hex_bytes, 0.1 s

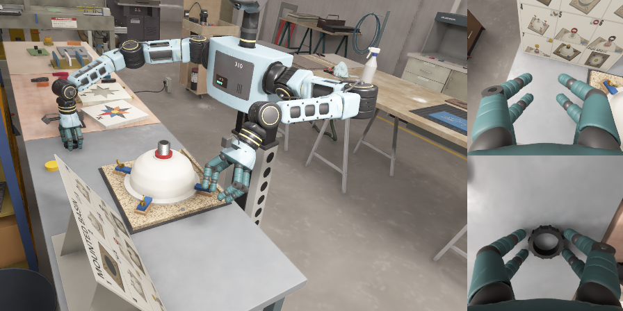R -560 694 1160, 0 100 0, -65 0 76, 56, tips 18 -36 131, 19 36 131, -19 36 131, -19 -36 131. L 24 481 650, -42 79 -45, -73 0 69, 38, tips 18 27 131, 19 -27 131, -19 -27 131, -19 27 130. Base. Camera 712, 7 50 86, 99 -13 0

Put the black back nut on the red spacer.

800800800800800800958800800800800800800800800800800800800800800800800800800AA2800800800800800800800800800800800800800800800
